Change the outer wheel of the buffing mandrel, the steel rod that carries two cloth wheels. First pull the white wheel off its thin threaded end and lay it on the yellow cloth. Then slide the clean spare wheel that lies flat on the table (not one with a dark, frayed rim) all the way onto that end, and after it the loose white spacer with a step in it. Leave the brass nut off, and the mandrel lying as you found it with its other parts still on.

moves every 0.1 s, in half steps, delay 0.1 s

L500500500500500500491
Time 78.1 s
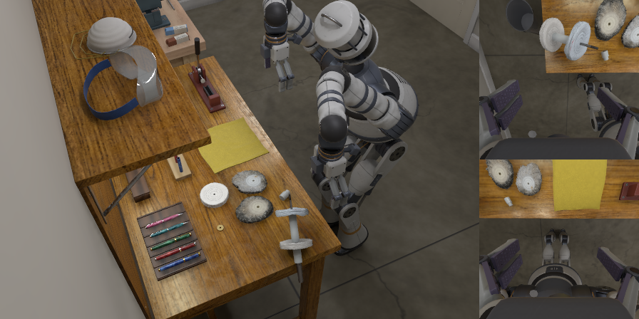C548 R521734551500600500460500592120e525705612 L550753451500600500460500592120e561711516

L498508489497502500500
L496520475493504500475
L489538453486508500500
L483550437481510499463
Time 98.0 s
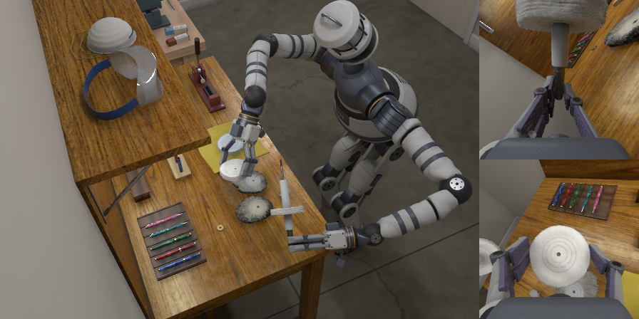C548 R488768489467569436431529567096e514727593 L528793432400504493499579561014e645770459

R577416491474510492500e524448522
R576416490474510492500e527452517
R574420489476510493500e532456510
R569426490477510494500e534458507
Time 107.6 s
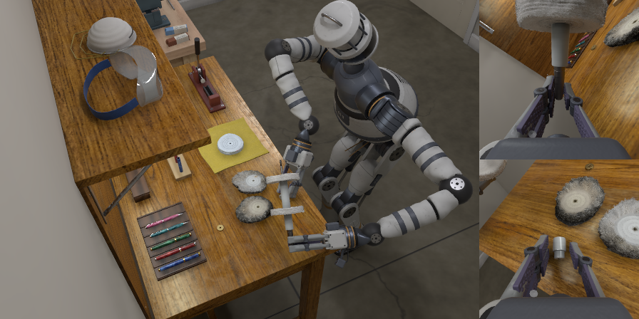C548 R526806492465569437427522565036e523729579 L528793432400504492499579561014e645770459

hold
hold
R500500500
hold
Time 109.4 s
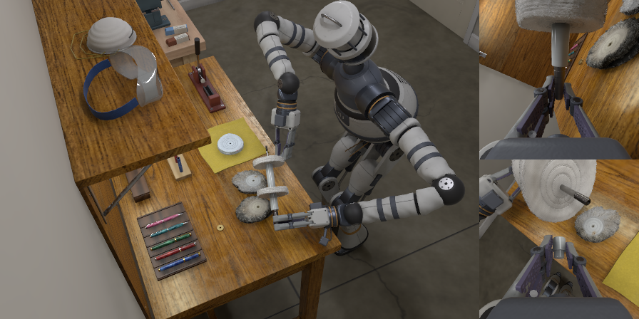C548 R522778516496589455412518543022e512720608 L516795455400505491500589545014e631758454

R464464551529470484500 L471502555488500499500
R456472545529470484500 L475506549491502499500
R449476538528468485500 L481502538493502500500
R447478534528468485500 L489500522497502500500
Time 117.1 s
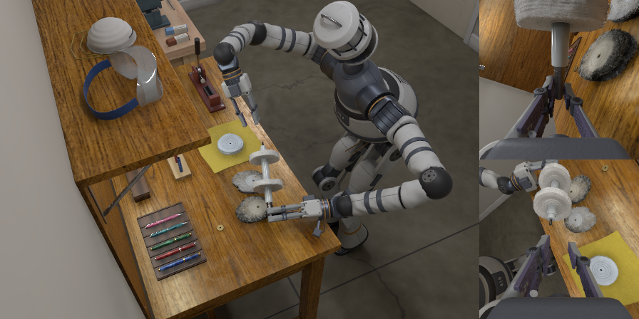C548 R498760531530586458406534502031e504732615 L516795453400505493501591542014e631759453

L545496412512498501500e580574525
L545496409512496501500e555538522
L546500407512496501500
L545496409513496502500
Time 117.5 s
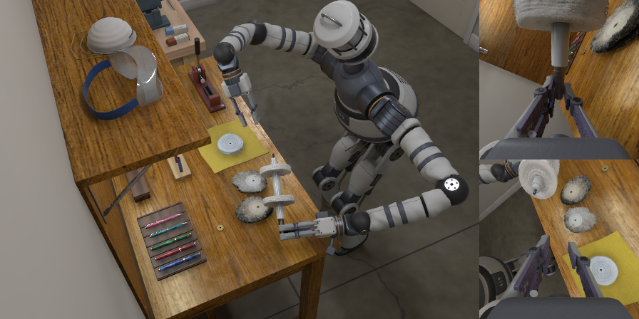C548 R498760531530586458406534502031e504731615 L524795438400505492500588548014e643769458

L543494411513498502500
L541494414513498502500
L538500422512500501500
L528520444509500501500
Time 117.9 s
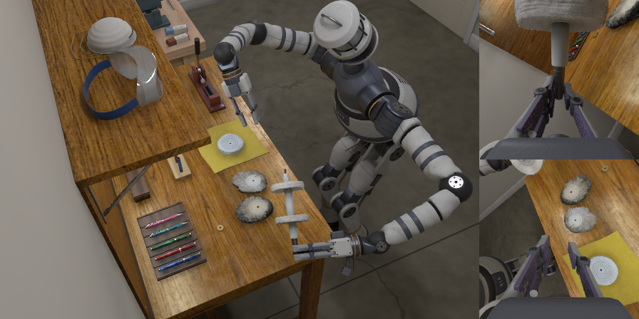C548 R498759531530586458406534502031e504731615 L534795419400505492499584555014e644767458

L515544469507500500500
L501560496
L494562508
L492560514
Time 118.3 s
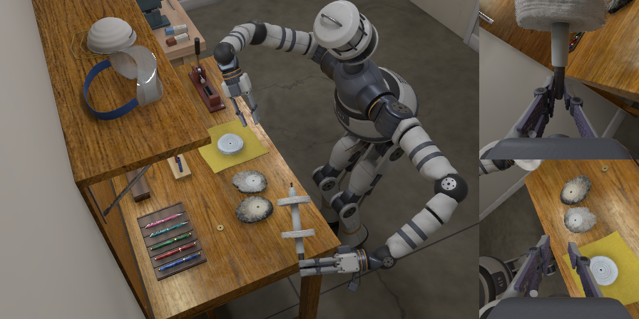C548 R498759531530586458406534502031e504731615 L534806418400505491499583556014e638765456

L494552513
L495540511
L496528509
L498518503
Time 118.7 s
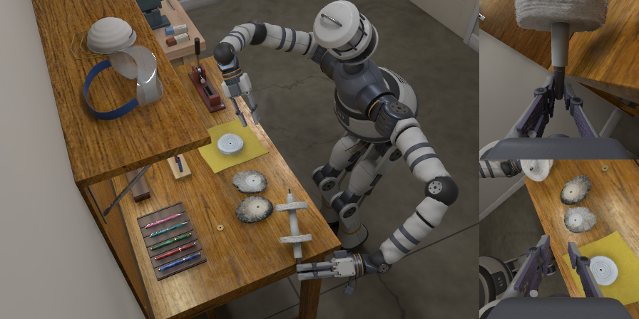C548 R498759531530586458406534502031e504731615 L534813420400505491499583556014e632765454

L500512497
L499508494504500501500
L501508496
L501508496503500500500
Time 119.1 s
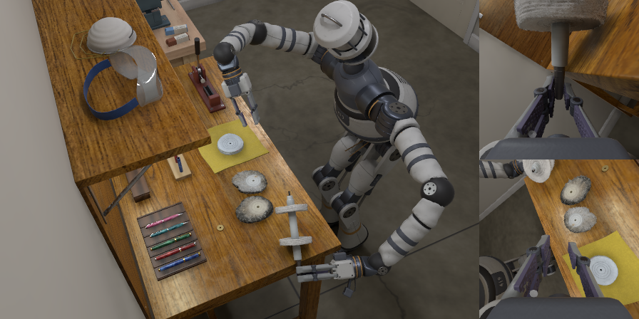C548 R498759531530586458406534502031e504731615 L533815419400504492499582558014e629765453

L501506496503500500500
L501506496503500500500
L501504496503500500500
hold
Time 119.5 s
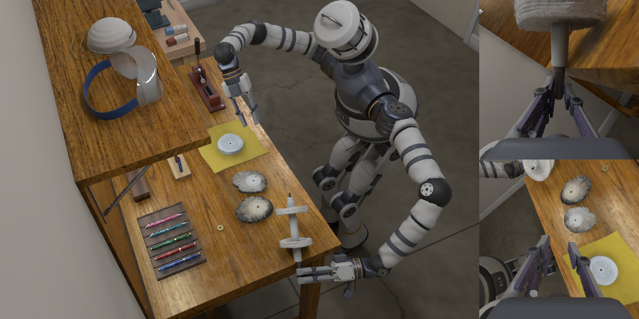C548 R498759531530586458406534502031e504731615 L534816418400505492499580560014e627765453

L500502500
L500502500
hold
L500502500500500500500
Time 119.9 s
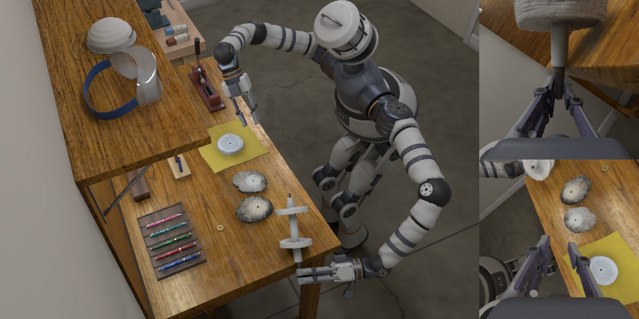C548 R498759531530586458406534502031e504731615 L534816418400505492499580560014e627765453

hold
hold
hold
L500500500502500501500
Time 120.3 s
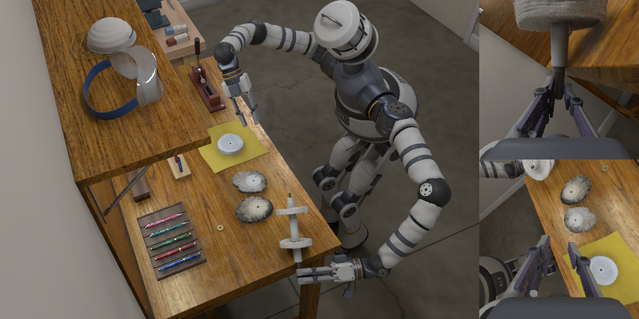C548 R498759531530586458406534502031e504731615 L534816418400504492498580560014e627765453

hold
hold
hold
L500500500502500501500
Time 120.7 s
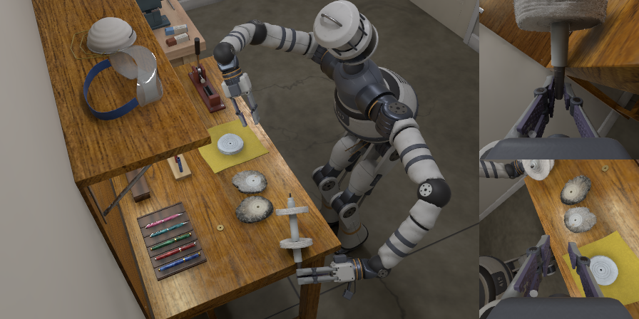C548 R498759531530586458406534502031e504731615 L534816418400504492498580560014e627765453

hold
hold
hold
L500500500498500499514
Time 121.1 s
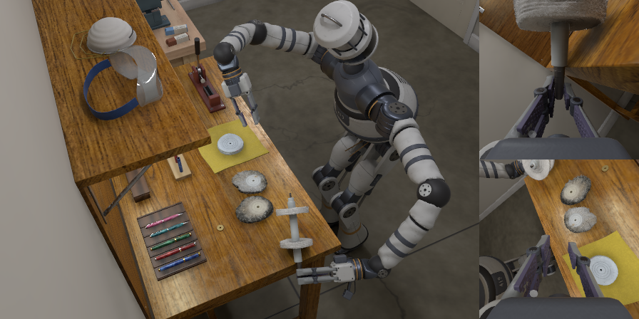C548 R498759531530586458406534502031e504731615 L534816418400504492498579561014e627765453

hold
hold
hold
hold
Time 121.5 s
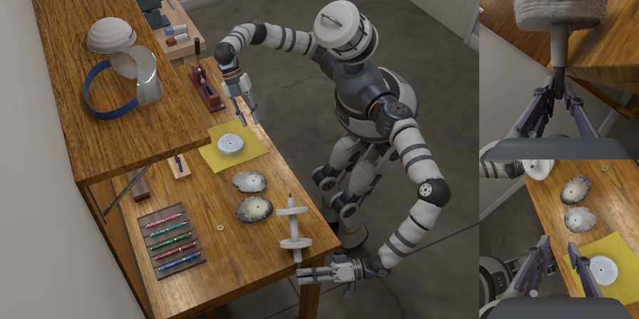C548 R498759531530586458406534502031e504731615 L534816418400504492498580560029e627765453

hold
hold
hold
L516500502498500499500
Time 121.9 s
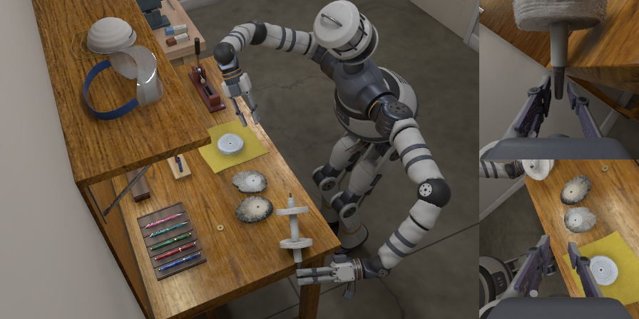C548 R498759531530586458406534502031e504731615 L534816418400504492498580560029e627765453

L535500503
L555496502498500499500
L563490501
L569476500
